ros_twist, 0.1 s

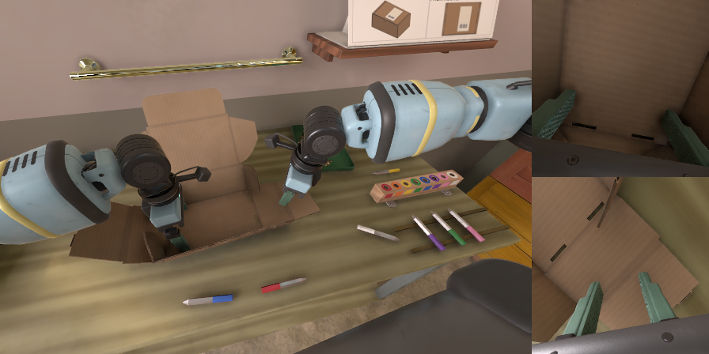R 515 -168 42, 18 20 -96, 85 -53 5, 44. L 514 99 15, 0 0 -100, -100 -4 0, 105. Base. Head -17 46. Camera 224 -24 432, 67 -20 -72, -29 -96 0

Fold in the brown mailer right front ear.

right_twist: {linear: {x: -0.129, y: -0.089, z: 0.012}, angular: {x: -0.11, y: 0.19, z: -1.67}}
right_gripper: {position: 0.051}
left_twist: {linear: {x: 0.000, y: 0.000, z: 0.000}, angular: {x: 0.00, y: 0.00, z: 0.00}}
left_gripper: {position: 0.105}
cmd_vel: {linear: {x: 0.000, y: 0.000}, angular: {z: 0.00}}
head: {pan: 0.00, tilt: 0.00}
